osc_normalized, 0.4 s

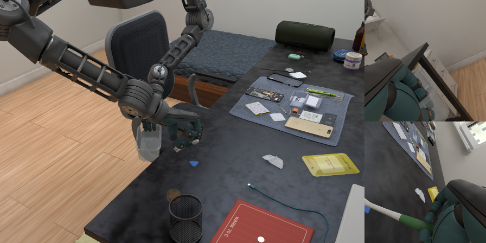R 401 -379 876, 43 -11 -90, 50 86 13, 3, tips 18 34 106, 19 58 108, 6 45 64, -11 43 57. L 116 -169 731, 13 -36 -92, -28 88 -38, 0, tips 16 -39 124, 20 -54 125, 4 -51 125, -12 -50 122. Base. Camera 725 -1092 1467, -37 75 -54, 90 43 -2

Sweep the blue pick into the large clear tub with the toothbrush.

[-0.039, 0.097, 0.094, -0.170, -0.419, 0.023, 1.00, 0.000, 0.000, 0.000, 0.000, 0.000, 0.000, 0.000, 0.000, 0.000, 0.000, 0.000, 0.000, 0.198, -0.129, -0.170, 0.004, 0.003, 0.033, 1.00, 0.000, 0.000, 0.000, 0.000, 0.000, 0.000, 0.000, 0.000, 0.000, 0.000, 0.000, 0.000, 0.000, 0.000, 0.000]
